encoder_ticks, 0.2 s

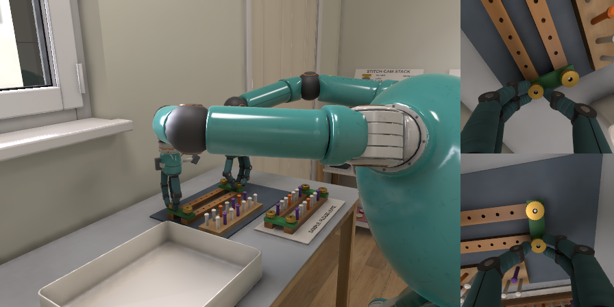R joints 122 38 -88 83 99 -80 167, 537 -2 53, 0 -1 -100, -12 -99 1, 17, tips 0 -17 145, 12 16 146, -12 17 147. L joints 110 62 -80 81 -85 84 -168, 602 223 51, 0 1 -100, -85 52 0, 17, tips 0 17 145, 12 -18 146, -12 -16 146. Torso joints 358. Base. Camera -55 900 445, 54 -80 -27, -83 -56 -2
3437,2482,1049,2998,3171,1135,3952,17,0,-17,145,12,16,146,-12,17,147,3304,2754,1142,2974,1076,3005,141,17,0,17,145,12,-18,146,-12,-16,146,358,0,0,2048

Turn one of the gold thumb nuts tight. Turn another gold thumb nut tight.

3437,2483,1050,2998,3171,1134,3940,21,0,-20,145,12,19,146,-12,19,147,3306,2755,1142,2975,1077,3006,158,21,0,20,145,12,-21,146,-12,-18,146,358,0,0,2048
